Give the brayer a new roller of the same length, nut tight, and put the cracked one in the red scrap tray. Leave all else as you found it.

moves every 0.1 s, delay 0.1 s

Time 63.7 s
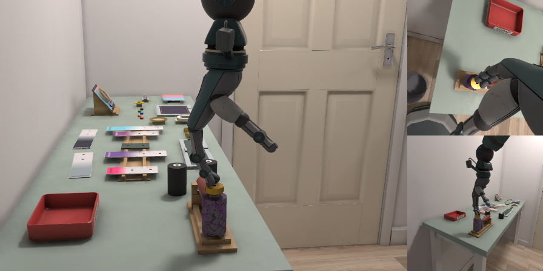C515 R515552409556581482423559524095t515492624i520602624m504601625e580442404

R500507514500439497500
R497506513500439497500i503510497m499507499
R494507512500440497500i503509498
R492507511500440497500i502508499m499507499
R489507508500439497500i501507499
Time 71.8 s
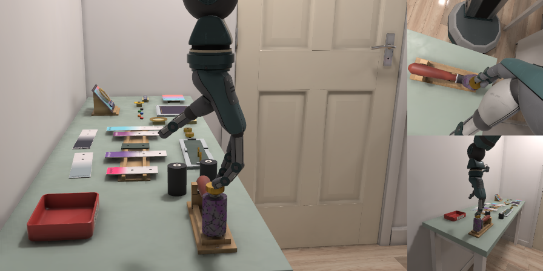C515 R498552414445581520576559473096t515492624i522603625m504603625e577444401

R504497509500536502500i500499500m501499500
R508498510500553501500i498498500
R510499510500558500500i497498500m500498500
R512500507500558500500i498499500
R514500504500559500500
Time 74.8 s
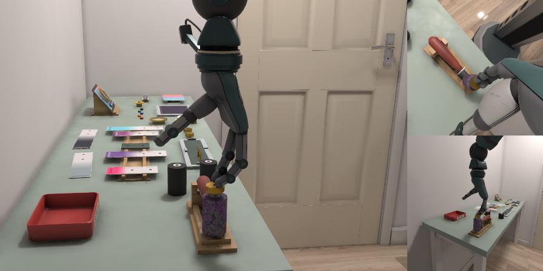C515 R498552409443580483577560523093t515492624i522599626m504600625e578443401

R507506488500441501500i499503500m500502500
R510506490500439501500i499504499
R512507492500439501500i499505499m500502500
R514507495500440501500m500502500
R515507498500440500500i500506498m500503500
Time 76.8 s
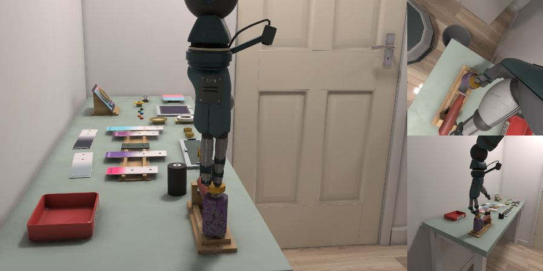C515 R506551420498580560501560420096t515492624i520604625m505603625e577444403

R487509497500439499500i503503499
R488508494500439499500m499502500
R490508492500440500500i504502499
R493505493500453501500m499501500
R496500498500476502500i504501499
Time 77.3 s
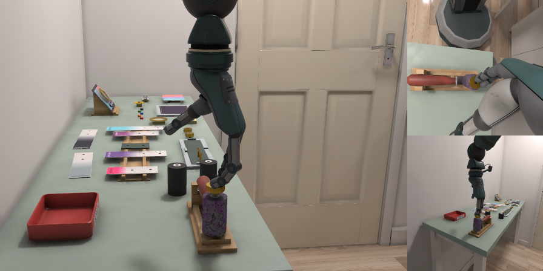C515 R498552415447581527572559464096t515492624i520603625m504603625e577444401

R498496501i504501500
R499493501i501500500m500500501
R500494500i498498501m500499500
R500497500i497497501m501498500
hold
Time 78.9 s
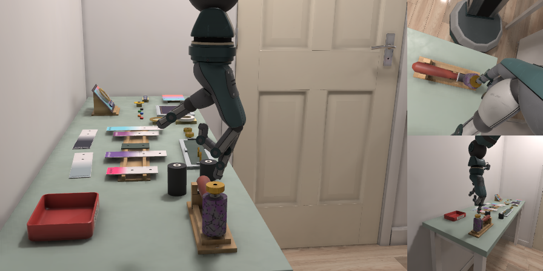C515 R497549415443580520575561474070t515488623i516604624m506543578e579442401

Rm500500497
hold
R500500501500503500500t500514501i499490501
R501498502500510501500t500516501i499487501
R503496504500518502500t500514501i500487501
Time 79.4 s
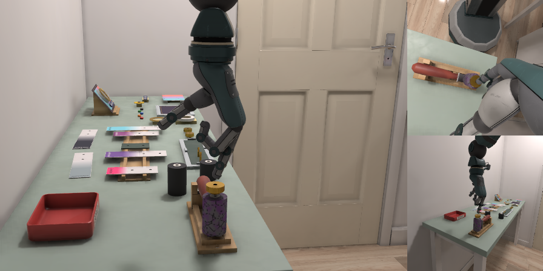C515 R497549415444579522574561471061t515495624i515599626m506544574e579443401

R506494506500528503500t500511500i500490500
R508494507499535504500t500513500i500489500
R509494506498539506500t500513500i500490500
R509495504497541508500t500511500i500490500
R508498502496541512500t501500500i500499500
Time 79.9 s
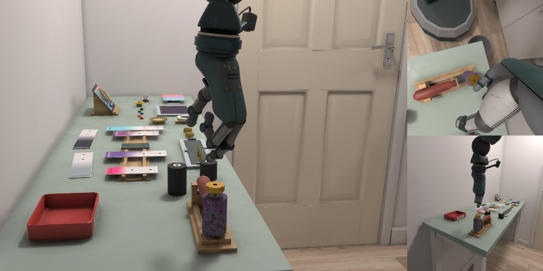C515 R502546419459576551538565434032t515515625i515581626m506544574e582440401

R506502499494540515500t501505499i501493499m500500498
R506505497492539516500t500502500i500495500m499500500
R506506495490538516500i500495500m500500501
R505508493488537517500t500503500i500496500m500500501
R504510491485537518500t500501500i500499500
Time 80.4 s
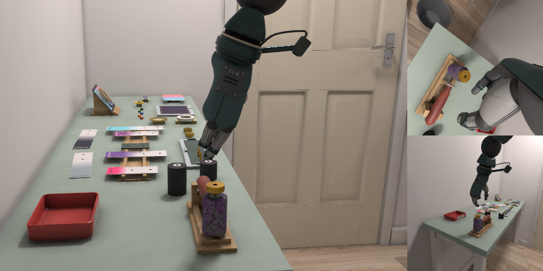C515 R506548419482576563464554424024t515519624i515574626m506543574e589435401

R502510490483535518500
R501511489481533517500
R500512488480531516500
R499514490482526515500
R498517492486517511500
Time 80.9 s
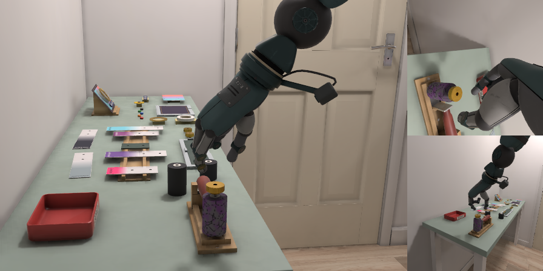C515 R507554413490590543412512454023t515520624i515573626m506543574e591434400

R498518495492510506500
R499516498496504503500
R500512499499501501500
R501506499
R500502500
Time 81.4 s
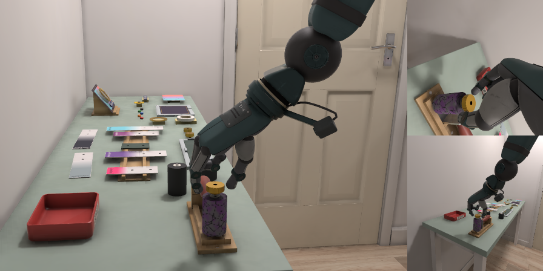C515 R506563411487593535406500466023t515520624i515573626m506543574e585437401

hold
hold
Rt500505500i500494500
hold
Ri500494500
Rt500504500i500494500
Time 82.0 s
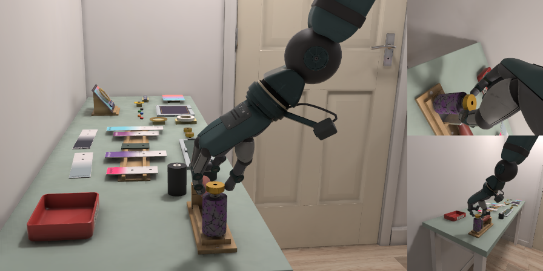C515 R506563411487593535406500465017t516524624i515568626m506543574e585438401

Rt500504500i500494500
Rt500504500i500494500
Rt500502499i500496499
Rt500507498i501492497m500500498
Rt500512497i502488496m500500497
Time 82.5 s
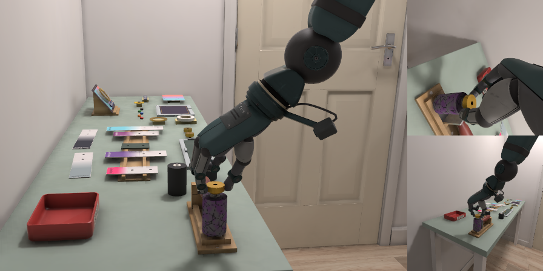C515 R506563411487593535406500465013t516526625i515564626m506543574e585438401

Rt501514497i502487496m500500497
R500498500m500500497
R500495500i502487496m500500497
R500493500m500500497
R500492500m500500497
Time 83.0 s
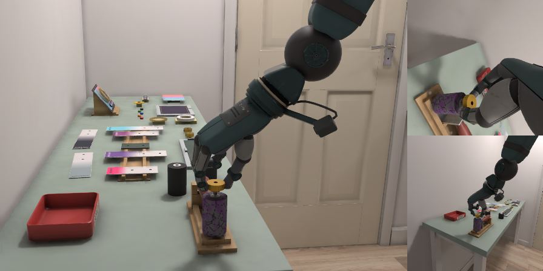C515 R506562411487593535406500465011t516527624i516563625m506544570e585437401

R500493500
R500496500m500500497
hold
Rm500500497
hold
R497500498
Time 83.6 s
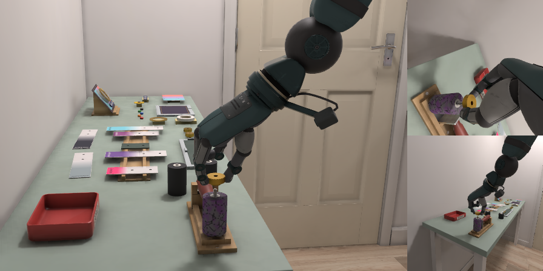C515 R506559411487593535406500465011t516527624i516563625m506544565e587436401

R490501494500499500500m500501498
R480503489500497500500
R470506483500496500500
R465512480500495500500
R465523480500496500500
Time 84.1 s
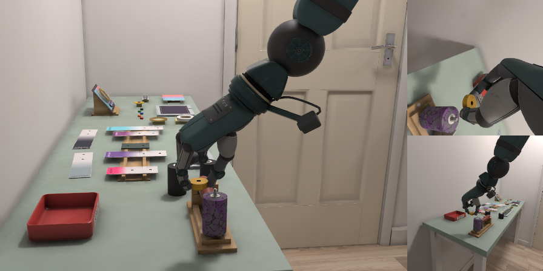C515 R498561407486593535408500462011t516527624i516563625m506545563e582439399

R471533482500497501500
R482538488500498501500
R492536493
R497527497
R500519499
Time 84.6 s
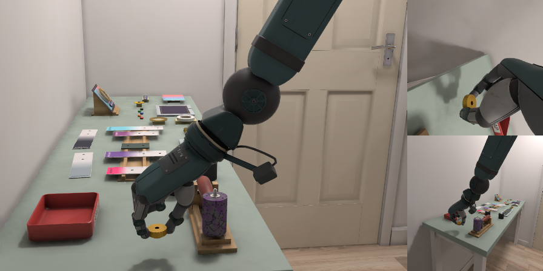C515 R484577400484593534410500457011t516527624i516563625m506545563e567454397

R501513499
R500508499
R500503500
hold
hold
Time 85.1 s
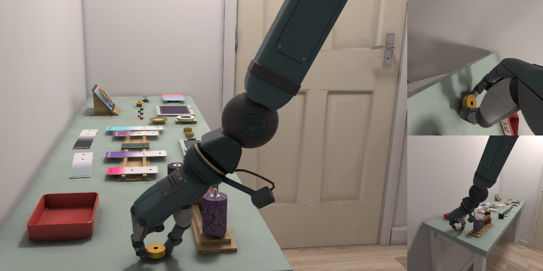C515 R484584400484593534410500457011t515527624i516563625m506545563e564459397

R500500500500500500500
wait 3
Rt501509498i501491498
Rt500503499i500497499
Rt500499500i500501500
Rt500496500i500503500
Rt500495500i500506500m500500501
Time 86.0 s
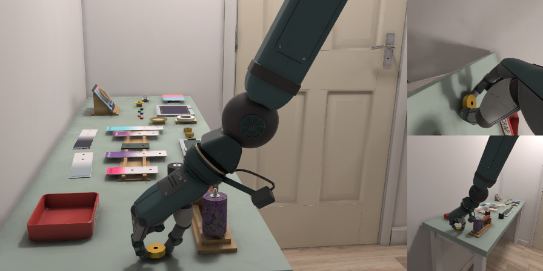C515 R484584400484593534410500457013t515526624i515564625m506545563e564459397

Rt500494500i500507500m500499505
Rt500496500m500498507
Rt500499500m500498508
Rt500501500m500500506
Rm500501505
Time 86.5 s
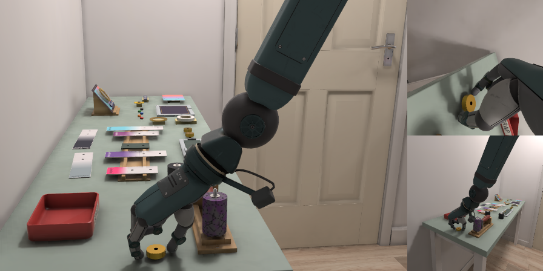C515 R484584400484593534410500457021t515521624i515571625m506543569e564459397

hold
Ri500499500
hold
R500498500t500493500i500507500
R500490500t500491500i500509500
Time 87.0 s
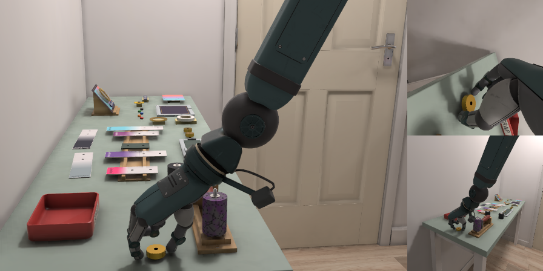C515 R484584400484593534410500457021t515522624i516571626m506544574e564459397

R500479500
R501466500
R502456501
R508451505501500500500
R517453510
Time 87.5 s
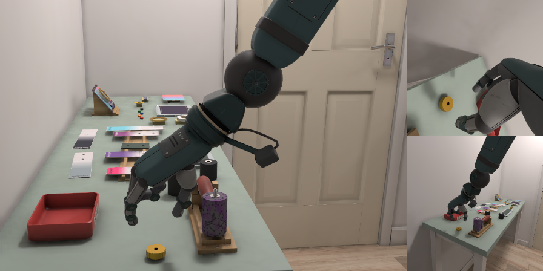C515 R485567400483593534410499457034t515513624i515580626m506544574e571449397

R531469517502502500500
R539488522502502501500
R537509521502502501500
R529524517502502500500
R517527512
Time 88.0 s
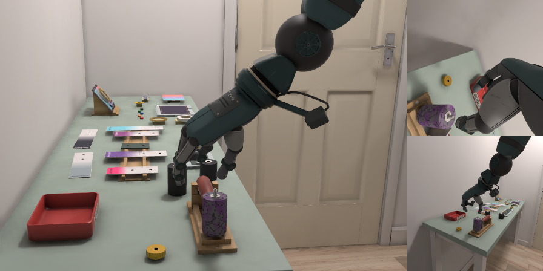C515 R502559408483591537409499460034t515513624i515580626m506544574e586437399

R508523506
R503517502
R501512501
R500507501
hold
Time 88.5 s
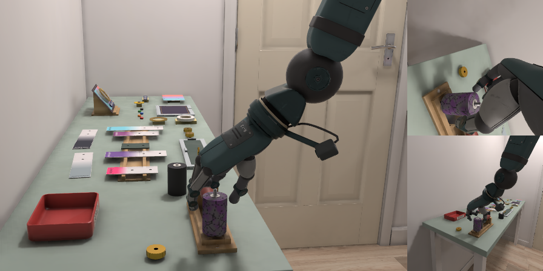C515 R506569411484591538408500460034t515513624i515580626m506544574e580441401

hold
Rt500502500i500499500
Rt500506500i500495500
hold
Rt500505500i500495500
Rt500504500i500495500
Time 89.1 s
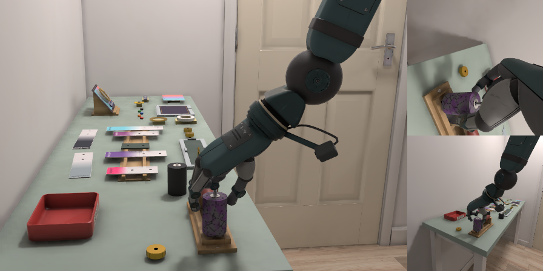C515 R506569411484591538408500460027t515518624i515576626m506544574e580441401

Rt500504500i500495500
Rt500504500i500495500
Rt500499500i500495500
Rt500501500i500499500
Rt500507499i500494499m500500499
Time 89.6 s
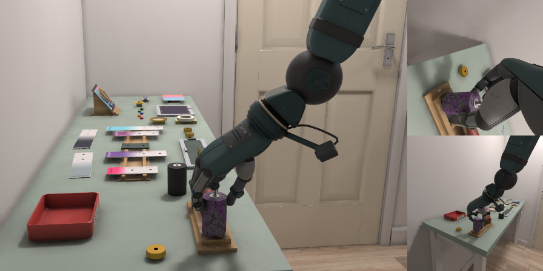C515 R506569411484591538408500460023t515520625i515570626m506544574e580441401

Rt501515497i501489497m500500497
Rt501517496i501485496
Ri502485496m500500497
R500496500t501517496i502484496m500500497
R500490500m500500497
R500483500m500500497
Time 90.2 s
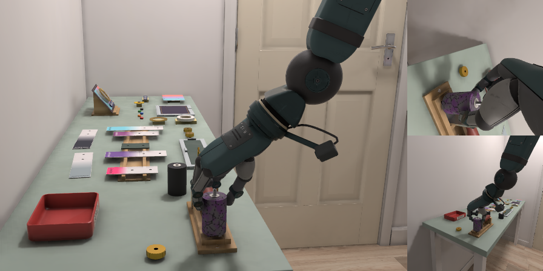C515 R506569411484591538408500460019t515522624i515569625m507544570e580441401

R500476500m500500497
R500472500
R500470500m500500497
R501473500
R501477501m500500497
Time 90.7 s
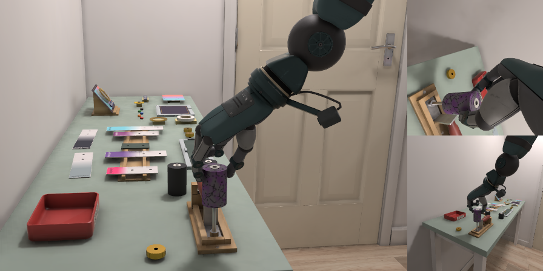C515 R506556411484591538408500460019t515522624i515569625m507544566e590434400

R500485501
hold
R499499500
hold
hold
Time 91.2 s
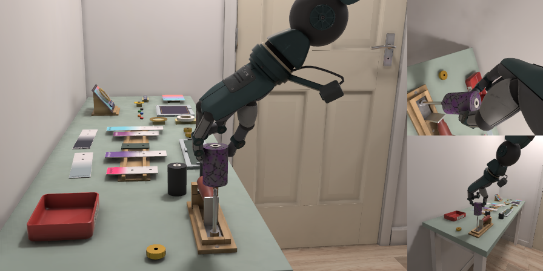C515 R506549411484591538408500460019t515522624i515569625m507544563e595431400

R494500502500501501500
R483502504
R469504507500501500500
R458506510
R451507512500502500500
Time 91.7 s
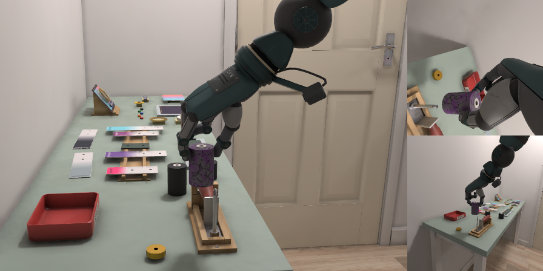C515 R498550413484591538408500462019t515522624i515569625m507544563e590434401

R446507513
R444507513
R444507513500501501500
R444507513500501501500
R444507513500501501500
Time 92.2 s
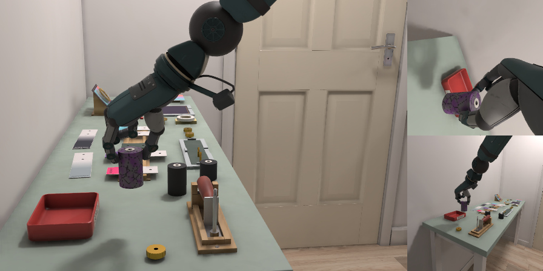C515 R470554421486591539407501464019t515522624i515569625m507544563e571450404

R447509513500501501500
R453512511
R465513507
R479514504500500501500
R491510502
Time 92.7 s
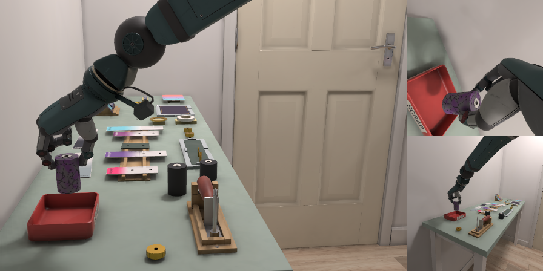C515 R444560428486591539406501466019t515522624i515569625m507544563e556474408

R497504500
hold
hold
R500501500
R500508500
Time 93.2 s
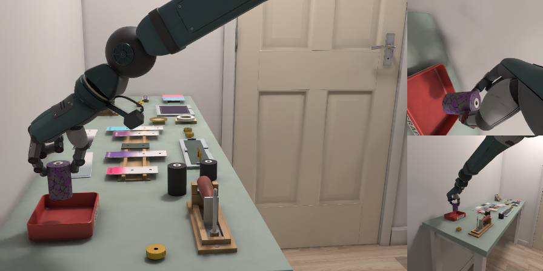C515 R441563428486591539406500466019t515522624i515569625m507544563e555478408

R500516500
R500520500
R500518500
R500514500
R500509500
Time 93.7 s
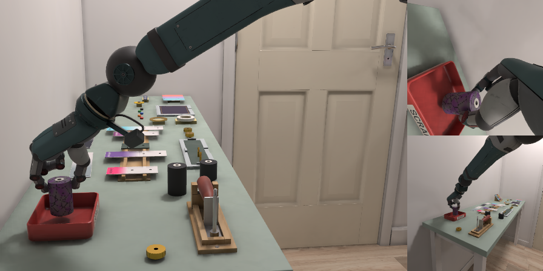C515 R441571428486591539406500466019t515522624i515569625m507544563e553483408

R500505500
hold
hold
Rt502512497i502488497m500501500
Rt500504499i500496499
Rt500499500i500501500m500499500
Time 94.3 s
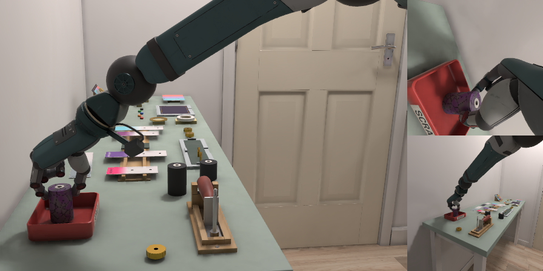C515 R441573428486591539406500466019t515522624i515569625m507544563e553485408

Rt500497500i500503500m500499500
Rt500495500i500505500
Rt500494500i500508500m500500505
Rt500496500i500506500m500500506
Ri500503500m500500506
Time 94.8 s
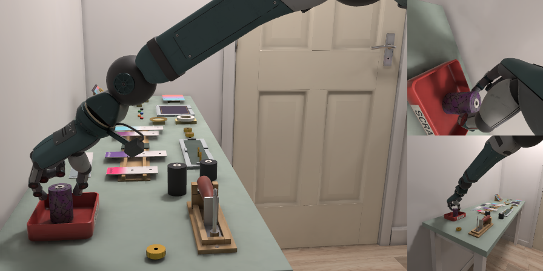C515 R441573428486591539406500466027t515517624i515575625m507544564e553485408

Rt501500500m500500506
Rm500500505
hold
Rm500500502
hold
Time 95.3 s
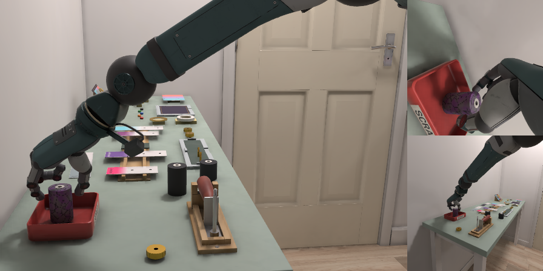C515 R441573428486591539406500466030t515515624i515578625m507543573e553485408

R501498500t500497500i500503500
R502490501
R503479503
R511470509500501500500
R522468516500503500500
R533477525500504500500
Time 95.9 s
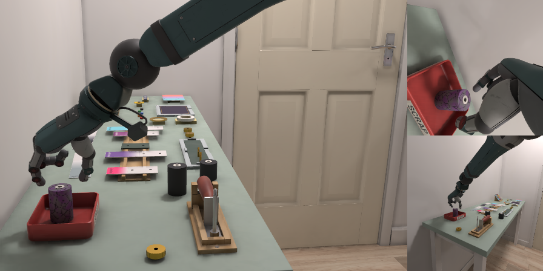C515 R443565430486591540406500466034t515513624i515581625m507543574e555477409

R541489531501505500500
R544499534501506500500
R545503535501506500500
R545505536501507499500
R545505535500507499500
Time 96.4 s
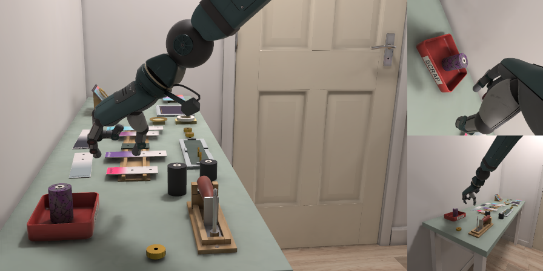C515 R465560445489590542403499476034t515513624i515581625m507543574e567458414

R541504532501507500500
R535503528501506500500
R527503522501504499500
R518502515500503499500
R509502508
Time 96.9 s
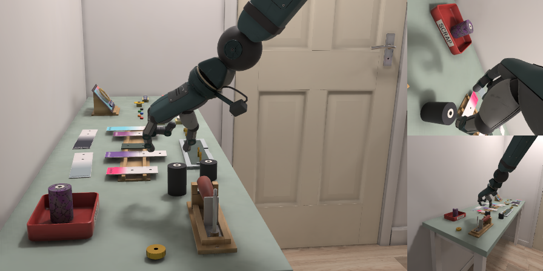C515 R486562460493590544401499486034t515513624i515581625m507543574e575450420

hold
hold
R500499501
hold
hold
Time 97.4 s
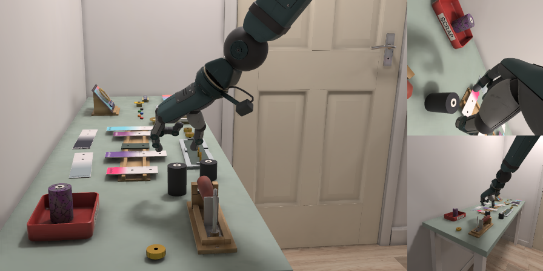C515 R489562462495590544401500488034t515513624i515581625m507543574e576450421

R500509500
R499518500
R498522500
R499522500
R501518499
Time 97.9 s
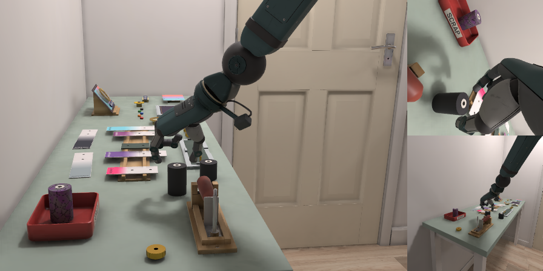C515 R488570462495590544401500488034t515513624i515581625m507543574e573454422

R501513499
R500507500
hold
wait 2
Rt500506500i500495500
hold
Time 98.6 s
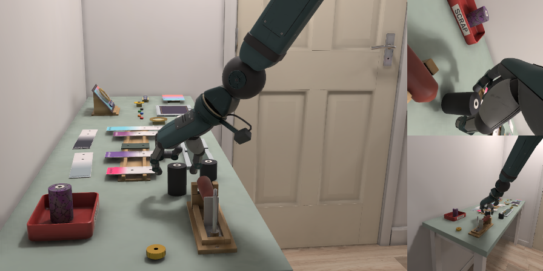C515 R488574462495590544401500488034t515513624i515581625m507543574e570457423

Ri500495500
Rt500504500i500495500
Rt500503500i500495500
Rt500503500i500495500
Rt500503500i500495500
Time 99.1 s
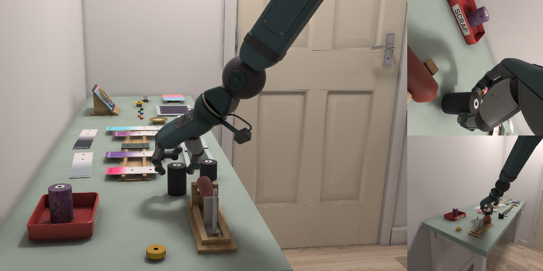C515 R488574462495590544401500488024t515519624i515573625m507543574e570457423

Rt500504500i500495500
Rt500499500i500499500
Rt500505499i501494499m500500499
Rt501511498i502489497m500500497
Rt501516497i502485496
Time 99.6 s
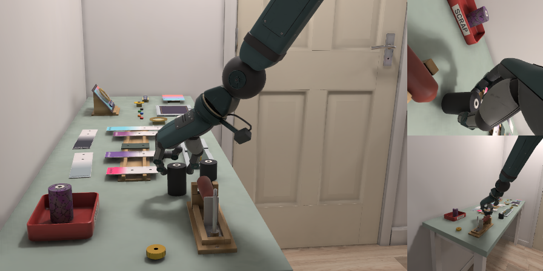C515 R488574462495590544401500488021t515520624i515570626m507543574e570457423

R500497500m500500497
R500491500t501517496i501486496m500500497
R500484500m500500497
R500479500m500500497
R500478500t501515497m500500497
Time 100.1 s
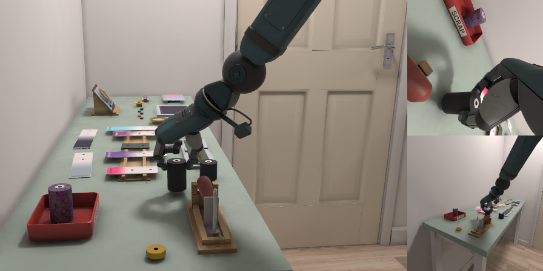C515 R488571462495590544401500488019t515522624i515569625m507543569e572455423

R500482500
R500489500i502485496m500500497
R500495500
hold
Rm500501498
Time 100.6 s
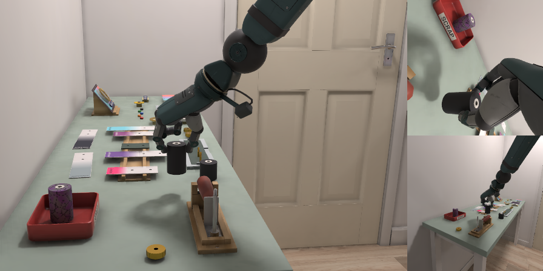C515 R488563462495590544401500488019t515522624i515569625m507543565e575451421

hold
R501493498
R502482495500499500500
R507475483500497500500
R514474466500495500500
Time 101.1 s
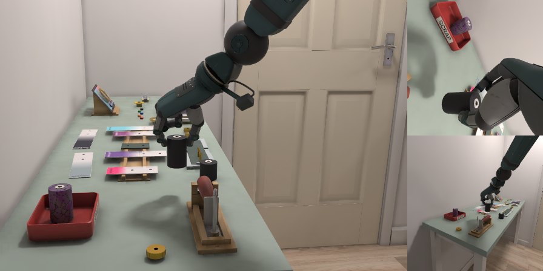C515 R489558460494590544401500487019t515522624i515569625m507544563e577448420

R518479452500493500500
R521486444500491500500
R523491441500490500500
R523493441500489499500
R522495444500490499500
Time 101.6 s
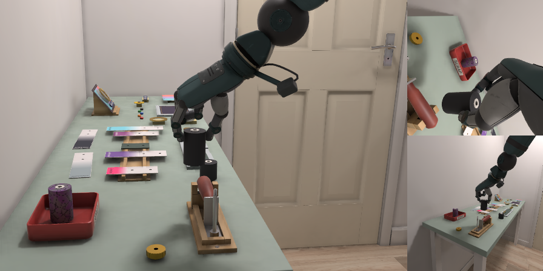C515 R499549432487589543404500471019t515522624i515569625m507544563e589436408

R519498451499491500500
R514501462499493500500
R509505474500495499500
R504505485500497499500
hold
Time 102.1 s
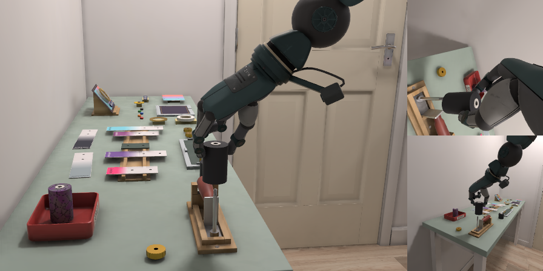C515 R506550412482589541409500458019t515522624i515569625m507544563e595431400

hold
R500500499
hold
hold
hold
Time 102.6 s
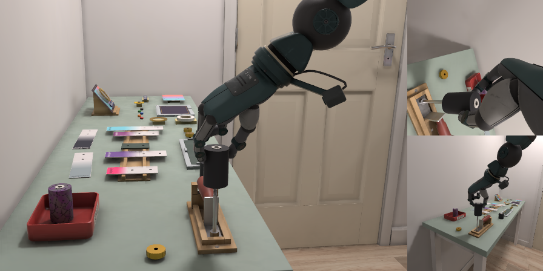C515 R506550411482590540409500458019t515522624i515569625m507544563e595432400

R500501500
R500503500
R500505500
R500505500t500516496m500501500
R500505500
R500505500
